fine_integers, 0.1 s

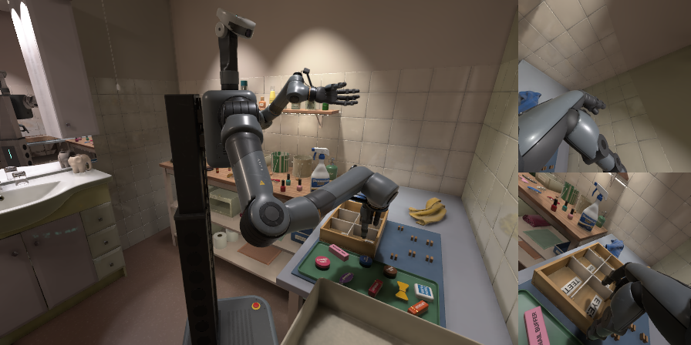R 489 -225 118, 2 9 -100, 56 82 8, 51, tips 16 2 125, 28 96 127, 6 44 94, -13 41 95. L 532 66 568, 59 -79 14, -79 -54 30, 96, tips 17 13 122, 29 -106 123, 6 -107 125, -18 -107 121. Base. Camera 32 -875 552, 13 94 -32, 99 -14 -1
48867,-22476,11803,-9227,-29912,-1379,5135,1640,197,12512,2798,9556,12650,560,4408,9366,-1254,4057,9459,53190,6577,56759,15552,-4966,15291,9600,1684,1265,12195,2906,-10597,12349,560,-10689,12460,-1799,-10703,12099,0,0,0

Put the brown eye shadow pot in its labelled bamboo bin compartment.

48866,-22463,11802,-9227,-29912,-1380,6931,1721,-1295,12159,2915,10543,12346,560,4361,7577,-1265,3940,6862,53186,6586,56755,15555,-4959,15287,9600,1683,1261,12197,2905,-10594,12350,560,-10685,12460,-1799,-10704,12098,14,0,-3
